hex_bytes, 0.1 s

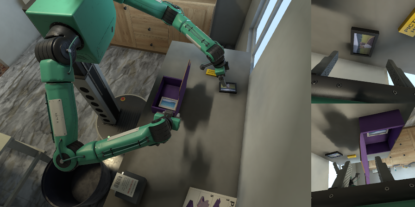R 12 778 405, 24 69 68, -94 0 33, 51. L 340 889 700, 42 90 -8, 20 -1 98, 103. Base. Camera 1812, -7 85 52, 100 9 0

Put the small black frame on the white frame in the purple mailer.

8008008008008008008A78207FD8568008008000F3800800800
